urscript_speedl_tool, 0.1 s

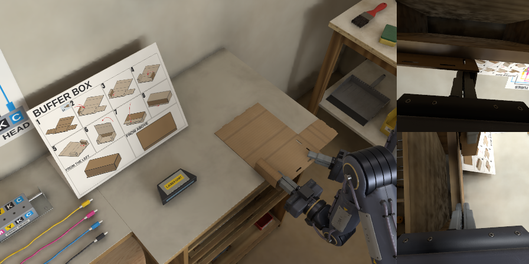R 376 1094 733, -91 0 41, 0 -100 -1, 3. L 256 1065 639, -66 -1 75, -75 0 -66, 2. Base. Camera 1096, 1 80 60, 100 -2 0

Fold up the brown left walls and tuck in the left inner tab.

speedl(in_tool([0.000, 0.000, 0.000, 0.00, 0.00, 0.00]), a=5) # right
rq_move(255) # right
speedl(in_tool([0.016, 0.004, 0.006, 0.00, 0.00, 0.00]), a=5) # left
rq_move(254) # left
set_base([0.000, 0.000, 0.00])
